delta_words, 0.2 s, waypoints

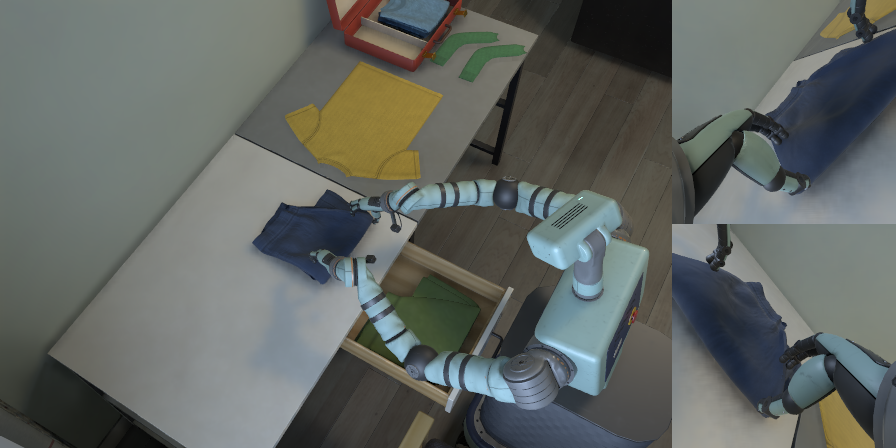R -19 1765 1082, -19 98 7, -91 -21 36, 54, tips 13 6 105, 18 72 106, 3 73 105. L -134 1765 920, -16 98 14, 72 21 -66, 54, tips 12 -6 104, 18 -73 105, 3 -73 105. Base. Camera 1955, -5 86 51, 100 6 0

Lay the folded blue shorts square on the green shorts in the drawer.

R left 1 down 15 away 1 open 1t500500500i500500500m500499500 L left 2 down 16 away 1 open 1t500500500i500500500m500500500
